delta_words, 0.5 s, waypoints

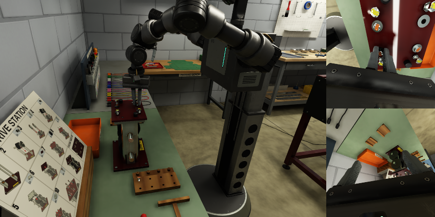R -108 271 1296, -15 88 -45, 95 0 -31, 100. L -103 367 822, 0 100 0, -100 0 9, 12. Camera 1394, 2 43 90, 100 -4 0

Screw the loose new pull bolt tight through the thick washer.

R right 1 away 1 L left 4 away 2 cw 46 open 15
